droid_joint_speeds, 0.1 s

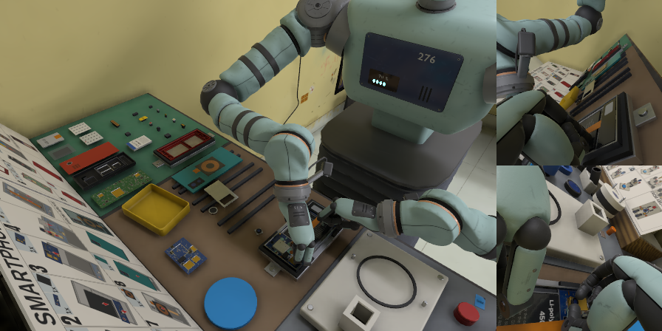R joints 64 34 -57 108 68 -82 53, 474 22 17, -3 -3 -100, 64 77 -4, 1, tips 14 29 91, 16 49 91, 6 37 62. L joints 26 43 -37 129 65 -49 5, 385 25 24, 14 -43 -89, -37 81 -45, 0, tips 18 -37 67, 14 -43 105, 5 -37 62. Torso joints 163. Base. Camera 804 197 537, -56 -52 -64, -69 73 1

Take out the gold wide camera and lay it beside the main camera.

[0.00, 0.00, 0.00, 0.00, 0.00, 0.00, 0.00, 0.97, 0.000, 0.000, 0.000, 0.000, 0.000, 0.000, 0.000, 0.000, 0.000, 0.00, 0.00, 0.00, 0.00, 0.00, 0.00, 0.00, 1.00, 0.000, 0.000, 0.000, 0.000, 0.000, 0.000, 0.000, 0.000, 0.000, 0.000, 0.000, 0.000, 0.00]
